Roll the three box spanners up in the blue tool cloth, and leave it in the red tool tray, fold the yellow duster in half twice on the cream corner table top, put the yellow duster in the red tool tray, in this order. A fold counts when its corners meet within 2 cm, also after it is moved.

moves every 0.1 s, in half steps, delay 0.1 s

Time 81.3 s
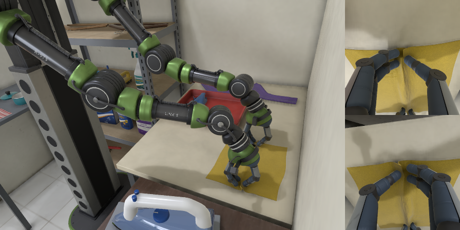C532 R539650378501600500413501550008t500490645i512516646m488514646e442569404 L565650425500600499577499436007t500511645i512486646m488488646e480576482

Rt500504500i500496500m500496500 L495502504t500496500i500504500m500505500
Rt500505500m500495500 Lt500495500m500505500
R494500499t500505500i500496501m500495500 Lt500495500i500504501m500505500
Rt500505500i500496501m500494500 L497502503t500499500i500504501m500506500
Rt500505500i500496501m500494500 L497502503i500504500m500506499
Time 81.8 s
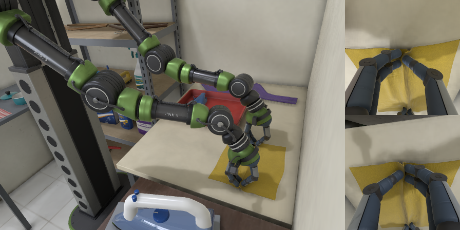C532 R539649378501600500413501550000t500494646i512512647m488510647e441570404 L565649425500600499577499436000t500508646i512490647m488492647e480576482

Rt500502499i500494499m500493499 Li500506500m500507499
Ri500493499m500492499 Li500506500m500507499
Ri500492499m500497499 Li500506500m500506499
Ri500493499 Li500504499
Ri500492499 Lt500492497i500505498m500506497
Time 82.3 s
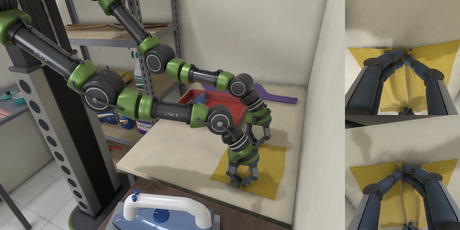C532 R539649378501600500413501550000t500492647i512507648m488507648e441570404 L565649425500600499577499436000t500511647i512494648m488496648e480576482

Rt500507497i500495498m500494498 Lt500488495i500507496m500509495
Rt500511495i500493496m500490496 Lt500485493i500510495m500511494
Rt500515493i500491495m500487495
Rm500488495 Li500509496
hold
L498502504
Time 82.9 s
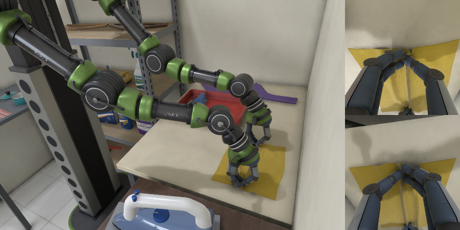C532 R539649378501600500413501550000t500492646i512506647m488506647e441570404 L565649425500600499577499436000t500510646i512495646m488497647e479576482

hold
R494502499
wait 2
R494498499t500513494m500490496 L497498503i500508497m500510496
R494494499t500512494i500492496m500491496 L497494503t500488495i500507497m500509496
R494482499t500511495i500493497m500491497 L497484503500502500500t500489495m500508496
R494468499m500492497 L498468504t500490496i500506498m500508497
R497444500t500510496 L498444504m500507497
R497424500i500494497 L497424503500502500500i500505498
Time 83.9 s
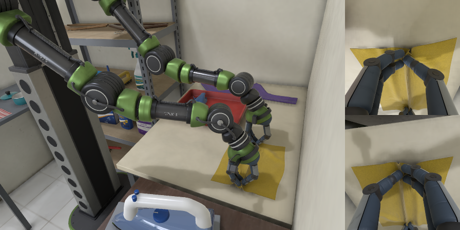C532 R539647378501600500413501550000t500493646i512506647m488506648e440571404 L565647425500600499576499435000t500510646i512495647m488497647e479577482

R497406500500498500500t500509496 L497406503500504500500t500491496
R496396501m500493497 L495394504
R489394506 L488392507500504500500
R478404511499498498500 L477402513499504498500t500491497
R457432523495498494500 L456430525495504494500
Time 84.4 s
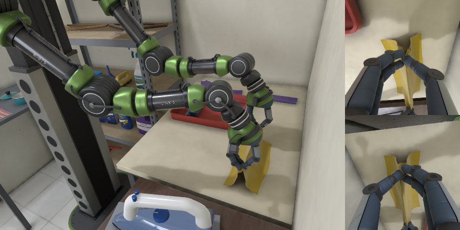C532 R538628378501600500413501549000t500493646i512506647m488506648e437574405 L564628425500600499575499434000t500510646i512495647m488497647e477578483

R435462535493498488500 L437460536491502489500
R422500543490500485500 L422498543489500486500
R417524544492500484500 L417524547489500486500
R417540544492500484500 L417540547489498486500
R417544544492500484500 L419542546489498486500
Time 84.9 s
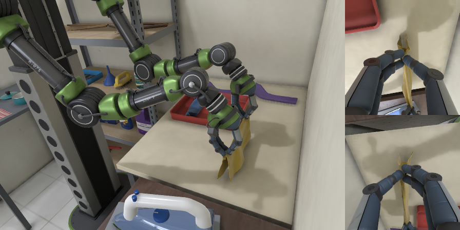C532 R526621385510599494413511548000t500493646i512506647m488506647e421585410 L552621432508599492574489433000t500509647i512495647m488497647e463589493

R416542543489500483500 L417540547486498486500
R414540547489500480500 L414538547485498484500
R414538547489500480500 L416538548485496484500
R416542546490500482500 L417542547487496485500
R421548542490500485500 L420548545489496486500
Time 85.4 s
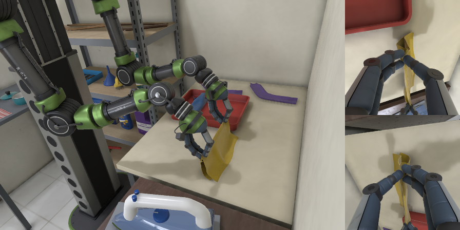C532 R508630395523596487416527547000t500493646i512506647m488506647e395596416 L534630442519596482573474436000t500509647i512495647m488497647e438597508

R424556539493500488500 L425556541491496489500
R431558536495500491500 L432558537494496492500
R437558534498500494500 L438556535
R444552530 L446550532497498497500
R451544525499500498500 L452542526
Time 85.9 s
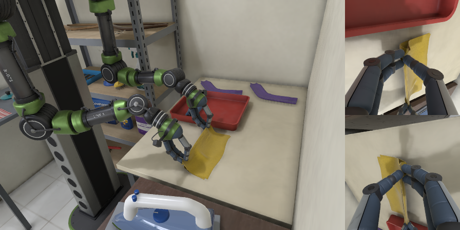C532 R493642403532593482419537545000t500493646i512506647m488506647e374598417 L519642450527593477572464440000t500510647i512495647m488497647e418597521

R464532519 L464530519
R476520512i500494498 L475520513m500506497
R487510506t500504497i500498498m500497498 Lt500495497i500501499m500502498
Rt500497499i500504499m500504499 Lt500502499i500494500m500494499
Rt500492499i500509499m500509499 L498500501t500507499i500490500m500489499
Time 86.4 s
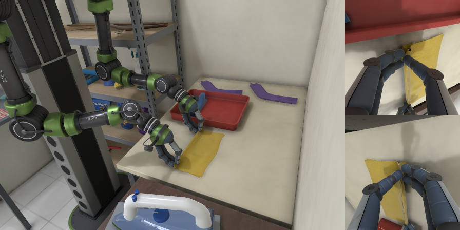C532 R486648407533593482419538545000t500492646i512506647m488506647e367597416 L511648454528593476572463441000t500509646i512495647m488496647e411595526

Rt500491500i500509500m500509500 Lt500508500i500490500m500488500
Rm500507500 Lt500506500i500493500
Li500497500m500496500
Rt500499500m500501500
hold
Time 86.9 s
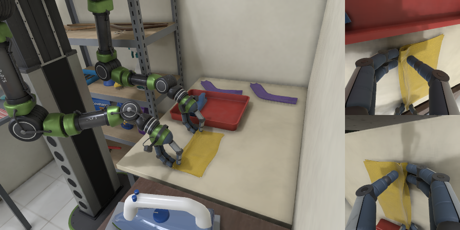C532 R485649407533593482419537545015t500483646i512516646m488516646e367597416 L511649454528593476572463441016t500517646i512484647m488484646e411595526

R497494503 L496496501
R494490505 L493492504
R486480509 L485480507
R480472511 L480470511
R479470512 L479468512500502500500
R482474510 L482474510
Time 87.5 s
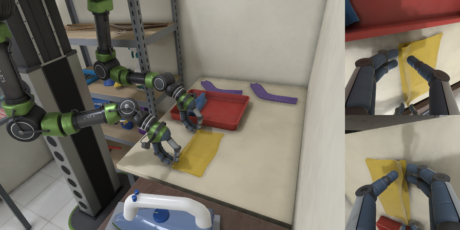C532 R483645409533593482419537545015t500483646i512516646m488516647e365597416 L509645455528593476572463441016t500517646i512484647m488484646e410595527

R487484506 L489484506
hold
hold
hold
hold
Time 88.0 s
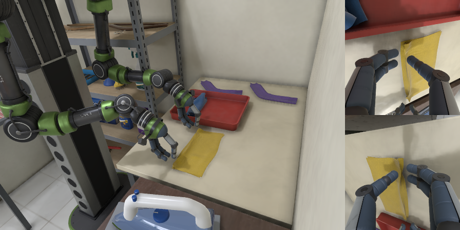C532 R481643410533593482419537545015t500483646i512516646m488516647e363597415 L508643456528593476571463440016t500517646i512484647m488484646e408594528

hold
hold
R501500502
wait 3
R482488500505500509500 L499498493504510499500
R463478499511500520500 L500498482510522500500t500504500i500496500m500496500
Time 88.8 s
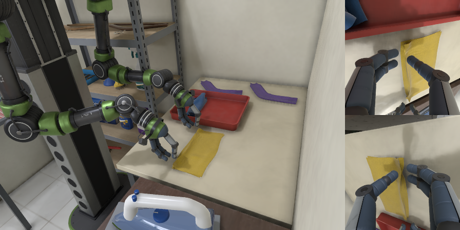C532 R482643410532593482419537545015t500483646i512516646m488516647e364597415 L508643456528593476571463440016t500517646i512484647m488484646e408594528

R438462499521500535500 L502496465518542500500t500512500i500487500m500487500
R423454501527500545500 L502496452524558501500t500517500i500482500m500482500
R429456504525500544500 L504494442527570501500t500514500
R446466503519498536500 L505496439528576503500
R468480503 L505494437527578504500
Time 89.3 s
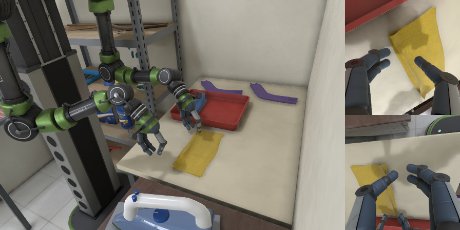C532 R468635410507600497413508549015t500483646i512516646m488516647e364597416 L508642448520596482544475414048t500533646i512468647m488468647e416596522

L505494437525580505500m500499500
R493496501503500503500 L503492438522580508500
L503492438520580509500
L505494439519578510500
L504494442517574512500
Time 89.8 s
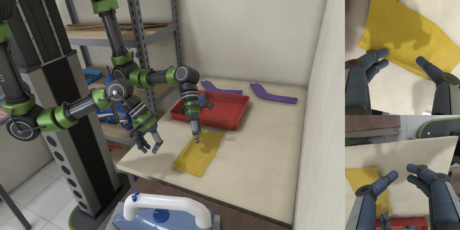C532 R465633410500600500412500548015t500483646i512516646m488516647e365597417 L509642434507599493487494401052t500535646i512466647m488466647e436597509

L503496453512560511500
L501496466508544509500
L499496483505526506500
L499496493
hold
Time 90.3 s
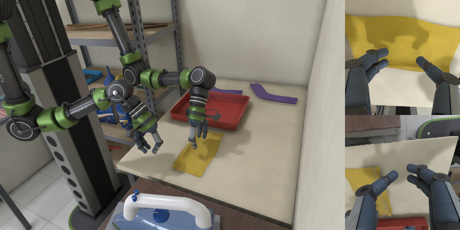C532 R465633410500600500412500548015t500483646i512516646m488516647e365597417 L510641426499600499452499412052t500535646i512466647m488466647e451593496

hold
hold
L497510500
L497522500
L497536500
L500542500499500498500
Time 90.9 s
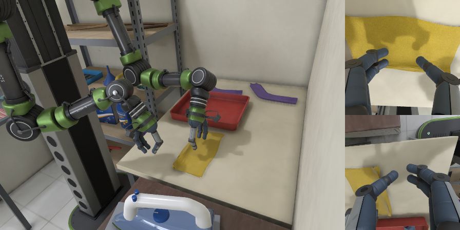C532 R465633410500600500412500548015t500483646i512516646m488516647e365597417 L510643426499600500451499413052t500535646i512466647m488466647e452593496

L498538501
L498528501
L498516501
Lt500495500i500504500m500504500
Li500505500m500505500
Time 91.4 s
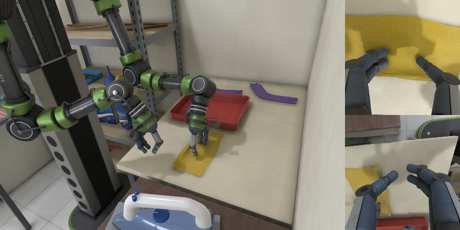C532 R465633410500600500412500548015t500483646i512516646m488516647e365597417 L510650426500600499451499413052t500535646i512466646m488466646e451593496

Lt500495500
L498508501t500494500i500505500m500505500
Li500505500m500504500
Lt500494499m500504500
Lt500494499i500504500m500504500
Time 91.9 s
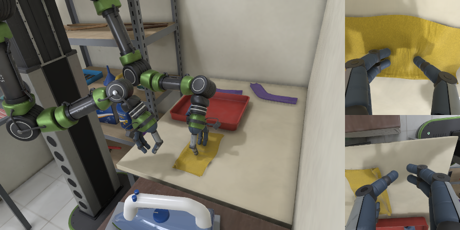C532 R465633410500600500412500548015t500483646i512516646m488516647e365597417 L510650425500600499451499413041t500529646i512471646m488470646e451593496

Lt500495500i500504500m500504500
Lt500496500i500504500
L496506501t500496501i500504501m500504501
Lt500496500i500504500
Lt500495500i500504500m500504500
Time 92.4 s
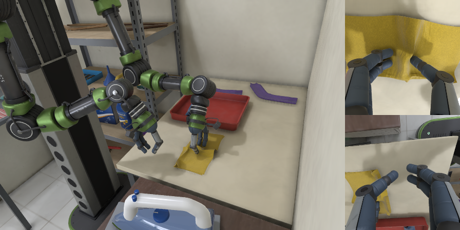C532 R465633410500600500412500548015t500483646i512516646m488516647e365597417 L510650425500600499451499413032t500523645i512475646m488474646e451593496

L497506503t500495500i500505500m500505500
Lt500495500
Lt500495500i500504500m500504500
Lt500495500i500504500m500504500
Lt500495500i500504500m500504500
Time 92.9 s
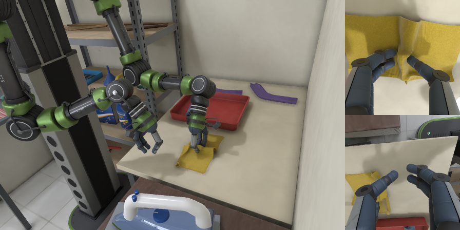C532 R465633410500600500412500548015t500483646i512516646m488516647e365597417 L510650425500600499451499413020t500517645i512480646m488479646e451593496

L497504503t500495500i500504500m500504500
Lt500495500i500504500m500504500
Lt500495500i500504500m500504500
Lt500495500i500504500m500504500
L498502501t500496500i500504500m500504500
